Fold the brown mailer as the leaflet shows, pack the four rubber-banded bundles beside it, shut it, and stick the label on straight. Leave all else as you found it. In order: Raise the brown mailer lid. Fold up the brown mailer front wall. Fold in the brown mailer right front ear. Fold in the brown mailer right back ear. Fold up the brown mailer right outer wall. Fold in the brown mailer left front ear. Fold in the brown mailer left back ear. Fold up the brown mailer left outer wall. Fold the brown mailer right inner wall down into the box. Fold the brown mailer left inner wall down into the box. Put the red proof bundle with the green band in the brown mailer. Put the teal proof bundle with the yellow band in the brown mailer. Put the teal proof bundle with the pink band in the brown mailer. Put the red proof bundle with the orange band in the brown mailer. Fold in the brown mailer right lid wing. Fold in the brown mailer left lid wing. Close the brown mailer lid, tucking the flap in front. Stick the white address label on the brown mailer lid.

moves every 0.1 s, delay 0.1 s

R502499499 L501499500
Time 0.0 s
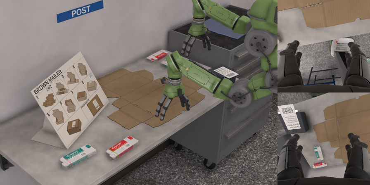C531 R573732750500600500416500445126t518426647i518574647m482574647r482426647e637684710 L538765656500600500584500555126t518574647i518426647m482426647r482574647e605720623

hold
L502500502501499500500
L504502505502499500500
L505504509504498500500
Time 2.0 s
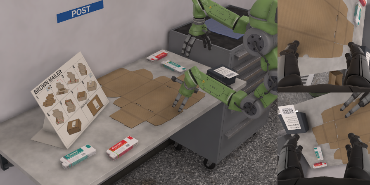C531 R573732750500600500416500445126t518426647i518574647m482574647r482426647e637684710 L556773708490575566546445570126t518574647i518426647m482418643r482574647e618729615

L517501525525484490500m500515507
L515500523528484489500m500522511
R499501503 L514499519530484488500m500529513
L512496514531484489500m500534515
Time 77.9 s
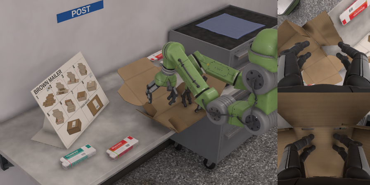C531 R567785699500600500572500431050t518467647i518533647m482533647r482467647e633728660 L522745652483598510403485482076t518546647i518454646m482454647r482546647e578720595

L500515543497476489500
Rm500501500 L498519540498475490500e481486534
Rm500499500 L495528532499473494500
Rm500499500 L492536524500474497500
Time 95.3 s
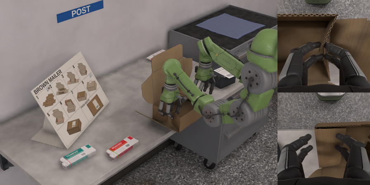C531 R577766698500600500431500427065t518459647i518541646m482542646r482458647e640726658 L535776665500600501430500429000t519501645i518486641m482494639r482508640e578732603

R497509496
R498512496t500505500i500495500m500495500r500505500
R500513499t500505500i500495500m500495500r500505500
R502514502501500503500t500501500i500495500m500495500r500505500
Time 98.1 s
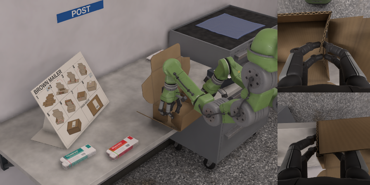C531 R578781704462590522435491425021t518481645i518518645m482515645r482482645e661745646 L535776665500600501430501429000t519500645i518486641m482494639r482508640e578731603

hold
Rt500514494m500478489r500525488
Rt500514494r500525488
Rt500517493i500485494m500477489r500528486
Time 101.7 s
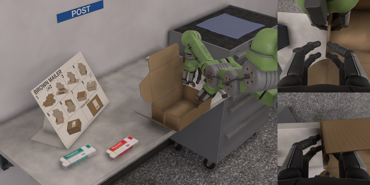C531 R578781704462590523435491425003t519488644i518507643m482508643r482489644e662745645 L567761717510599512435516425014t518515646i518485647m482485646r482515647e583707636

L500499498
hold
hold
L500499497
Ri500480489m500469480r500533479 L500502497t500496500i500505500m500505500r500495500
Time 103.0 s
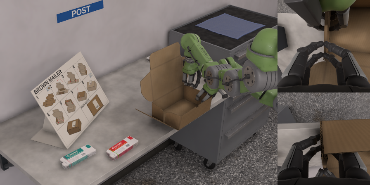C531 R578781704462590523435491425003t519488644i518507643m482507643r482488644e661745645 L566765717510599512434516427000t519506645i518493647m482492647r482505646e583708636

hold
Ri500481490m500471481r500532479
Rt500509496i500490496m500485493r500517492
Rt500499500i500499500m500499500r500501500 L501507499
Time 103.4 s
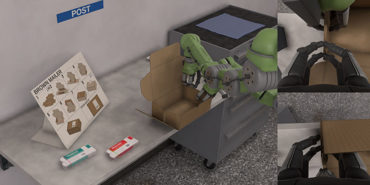C531 R578781704462590522434491425003t519488644i518507643m482507643r482488644e661745645 L566765717510599512434516427000t519505645i518493646m482493647r482504645e583708636

Ri500501500m500501500r500499500 L501508499
Rt500499500i500501500m500501500r500499500 L501508498m500509496r500494498
Rt500499499i500502499m500502499r500500499 Lt500497499i500509496m500510495r500493497
Rt500498500i500503500m500503500r500499500 L501509498t500496498i500510495m500512494r500492496
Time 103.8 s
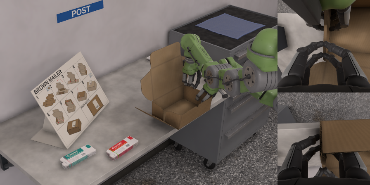C531 R578781704462590523435491425008t519485644i518509644m482509644r482485645e661745645 L566765717510599512434516427000t519505645i518493646m482493647r482504645e583708636

Rt500490501i500514501m500512501r500491500 Lt500495498i500512494m500513494r500491496
Rt500487502i500518503m500514503r500489501 L501509498i500513493m500514493r500490495
Rt500491502i500519503m500512502r500490501 L501509498t500494498i500514493m500516493r500489495
Rt500498501i500514502r500496501 Li500516493m500517492r500488495
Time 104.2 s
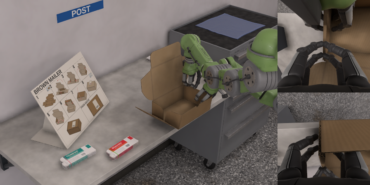C531 R578780704461589523435491425028t519476645i518520645m482518645r482478646e661745645 L566765717510599512434516427000t519504644i518493646m482493646r482503644e583708636

Ri500509501m500504500 L501502498t500505502i500502500m500502499r500502502
L501490498t500495498i500515493m500516492r500489495
Ri500500501m500501500 L501486499t500484491i500528482m500530482r500475485
Ri500494500m500501501 L501487499t500476486i500535475m500537474r500467476
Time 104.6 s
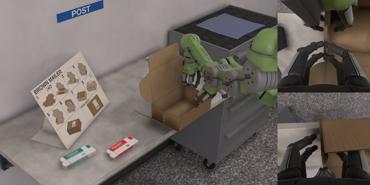C531 R578781704462590522435491425044t519474646i518534647m482525646r482474647e661745645 L566764716511599511434516427000t519507645i518495646m482493646r482505645e583708636

Ri500493500
Ri500494499
hold
Ri500498500
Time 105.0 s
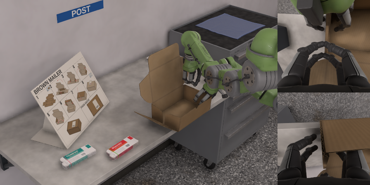C531 R578781704461590522435491425038t519474646i518528647m482527647r482474647e662745645 L566761717510599512434516427000t519505645i518496645m482494646r482504644e583708636

hold
Lt499481488i500529480m500531479r500472481
R500500499 Lt499488492i500521487m500523486r500480488
Lt500495497i500511494m500513493r500490495
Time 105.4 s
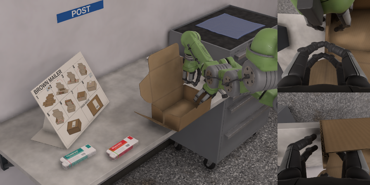C531 R578781704462590522435491425036t519474646i518526647m482526647r482474647e662745645 L566761717510599512434516427000t518505644i518495645m482494646r482504644e583708636

Lt500502500i500501499m500503498r500500499
Lt500503501i500499500m500501499r500502500
R500498499t500503500i500496500m500496500r500503500 L497498495t500503500i500498500m500500499r500502500
R500492500t500504500i500495500m500494500r500505500 L486492480t500511502i500489502m500490501r500511502
R499486501500499500500t500504500i500495500r500505500 L475486464500502501500t500525502i500474502m500474502r500526502
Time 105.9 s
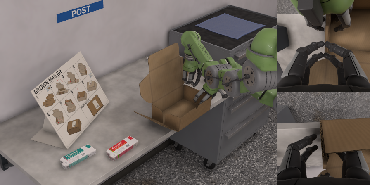C531 R578781704462590522435491425035t519475646i518525647m482526647r482475647e662745645 L566761716510599512434516427000t518509645i518494645m482493646r482507645e583708635

R499484501t500504500i500495500m500494500r500505500 L471485454500506503500t500531501i500466501m500466501r500534501
R499483500t500504500m500496500r500504500 L473486451500512506500m500473500
R501479500499500497500t500507498i500489496m500489496r500510497 L478489450500519509500m500485499
R502474499497500494500t500501500i500499500m500499500r500502500 L481491449500525512500t500503500r500505500
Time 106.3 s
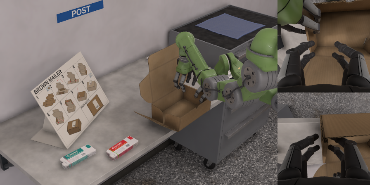C531 R577775705461590522435491424023t519480646i518519647m482519647r482480647e660744647 L555756700507599512427513433060t518539647i518463647m482463647r482537647e580717625

R502468498495500490500t500504499i500492498m500493498r500507498 L483493449499528514500m500499500r500501500
R499466496494501487500t500498502i500504502m500504502r500497502 L483493449499528515500
R488474495492501486500t500499501r500497501 L483493448499528515500t500499500i500501500
R476485494492501486500 L482493448499528515500r500499500
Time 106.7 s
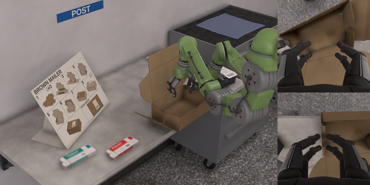C531 R578763705473595517434494425013t519484646i518513645m482513645r482486645e651737653 L548752680493599513407498464068t518542647i518458647m482458647r482542647e583724609

R467494495492501487500 L482493448499528515500m500501500
R465499495492501487500m500501500 L482493448499528515500
R468506494493500489500 L482494448499528515500
R474514493495500492500 L482494449499527515500
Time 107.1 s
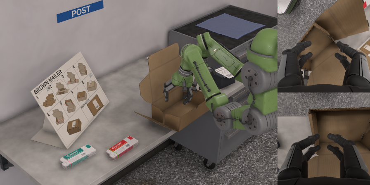C531 R567760702492600505432499426020t519482647i518518647m482518647r482482647e633725661 L540750659478596519403478503067t518542647i518459647m482458647r482542647e589730591

R483527493497500496500 L481497450499525514500
R490537492 L479502452499521511500
R494544492 L474511458500513507500
R495543493 L470519463500507504500
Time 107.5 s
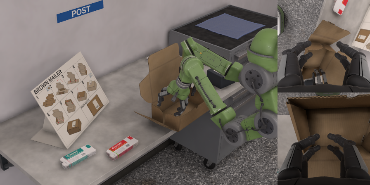C531 R558770699501600500432500426020t519482647i518518647m482518647r482482647e624723663 L531749638469591528415460536067t518542647i518459647m482459647r482542647e595735575

R497534496 L466525466
R499522498 L468525470
R500510499 L481515481
L494505493
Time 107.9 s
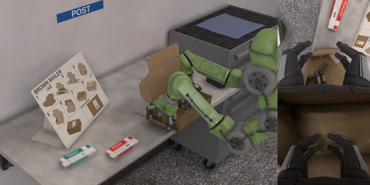C531 R556783697500600500432500426020t519482647i518518647m482518647r482482647e624727662 L518758624469590531419458541067t518542647i518459647m482459647r482542647e596739571

R502499499500500500500
hold
L502499500
hold
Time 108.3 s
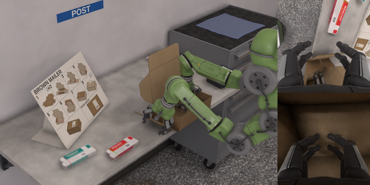C531 R556784697500600500432500426020t519482647i518518647m482518647r482482647e624727662 L516759622468590530419458541067t518542647i518459647m482459647r482542647e596739570

hold
R502499501 L502499500
R503499501 L502499501
hold
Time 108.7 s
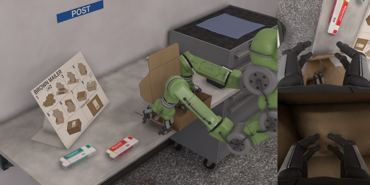C531 R556784697501600500432500426020t519482647i518518647m482518647r482482647e625727662 L516759623468590530419458541067t518542647i518459647m482459647r482542647e596739570

hold
hold
R501502500 L500503499500500501500
R501505500 L498508498
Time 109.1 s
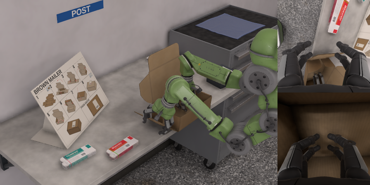C531 R557784698500600500432500426020t519482647i518518647m482518647r482482647e625727662 L516759623468590530419457541067t518542647i518459647m482459647r482542647e596739570

L493513499
R502505500 L488515504
L484511510
L484501516
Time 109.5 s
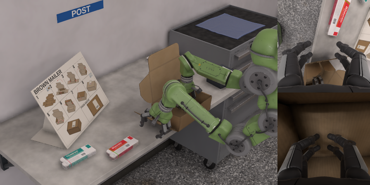C531 R557785698500600500432500426019t519482647i518518646m482517646r482482646e625727662 L512765623468590530419457541067t518541647i518459647m482459647r482542647e595740571

Rm500501500 L496484518500498499500
L510471519500496497500
L520466521500494496500
L523468524500494496500
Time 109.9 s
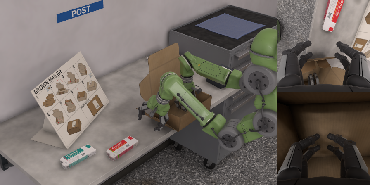C531 R556785698500600500432500426019t519482646i518518646m482517646r482482646e625727662 L512758631469591529417459538067t518541647i518459647m482459647r482542647e589738575

Ri500501501m500502501 L526474527500493495500
Rt499499500 L528480529499492494500
L530486530499490493500
Ri500502501r500499501 L530492530499488492500
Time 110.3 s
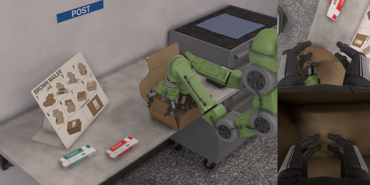C531 R556785698500600500432500426019t518482646i518518646m482517646r482482646e624727662 L523748642472593525410466528067t518541647i518459647m482459647r482542647e587733581

L528500527499483490500
L525507524499477487500
Rm500502501e500502500 L520512519499473487500m500501499e497490515
Re500503500 L515514514498472487500e497487511
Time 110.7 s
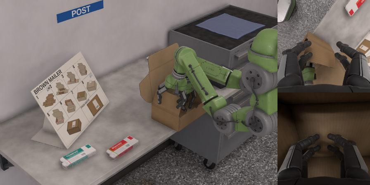C531 R556785698500600500432500426020t518482646i518518646m482518646r482482646e625727662 L534749652481597517402480503067t518541647i518459647m482459647r482542647e586729589

Rt501500501 L512515510498472488500e497489511
Re500501500 L509515509497471489500e496490510
Re500502500 L508517509496470491500m500497501e496491510
Rm500502501 L507520510496470492500e495497512
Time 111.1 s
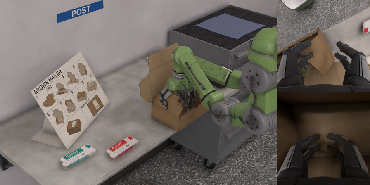C531 R556785698500600500432500426020t518482647i518518647m482518647r482482647e625728662 L539755656492599507407495463067t518541647i518459647m482462646r482542647e585724593

Re501499499 L505526511497469493500m500496501
L503528510497470495500
L501519507498480497500
Rr500498501 L501508502m500501500
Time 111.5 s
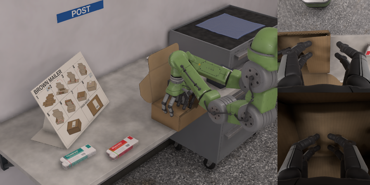C531 R556785698500600500433500426020t519482647i518518647m482518647r482482647e625727662 L541765660500600500430500428066t518541647i518460647m482458647r482542647e582725598

L500501500m500501500
Rt500499500 Li500499500
Li500499500
L501501500t500497500i500502500m500503500r500497500
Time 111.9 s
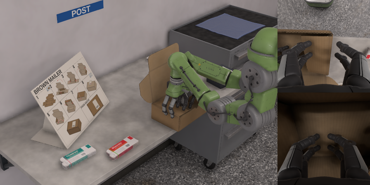C531 R556785698500600500433500426020t519482647i518518647m482518647r482482647e625727662 L541766660500600501433501426066t518541647i518459647m482459647r482542647e582726599

L503505502t500495500i500505500m500505500r500495500
L504511504t500495500r500495500
L503513503t500495500i500505500m500505500r500495500
L500513499t500495500i500505500m500505500r500495500
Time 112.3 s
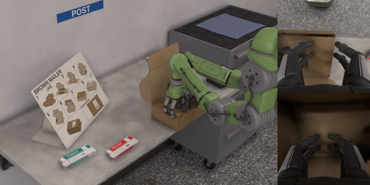C531 R556785698500600500432500426020t519482647i518518647m482518647r482482647e625727662 L542769661500600500432501426057t518537647i518464646m482463647r482537647e582727599

L498513498504500503500t500499500i500505500m500505500r500495500
L496514498507500505500t500501500m500505500r500501500
Rt499499500 L496514498508500506500i500505500m500505500r500502500
Rr500497501 L495514498509500507500i500499500m500505500
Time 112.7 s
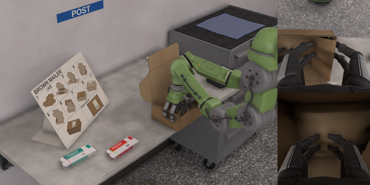C531 R556785698500600500432500426020t519482647i518518647m482518647r482482647e625727662 L541774661496600507432502427052t518535647i518467646m482468647r482535647e584732596

L495514498509500507500m500505500r500501500
L496513498509500507500m500505500
L496508498509500507500t500494499i500510499m500508498r500491499
L496504498509500507500t500493499m500508498r500490499
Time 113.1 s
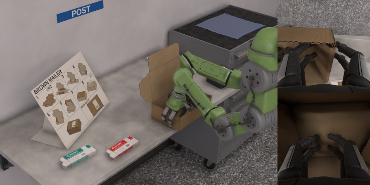C531 R556785698500600500432500426021t518481647i518518647m482518647r482482647e625727662 L539779661487597519432505427054t518536647i518466646m482473647r482536647e588738589

Rt501500500 L495501499509501507500t500493499i500510499m500508498r500491499
R502502498 L495501498509501506500t500494500i500509499m500508499r500493499
R498485494 L495500498509501506500t500495500i500509499m500507499r500494499
R493466490 L495500498509501506500t500494499i500510498m500508498r500493498
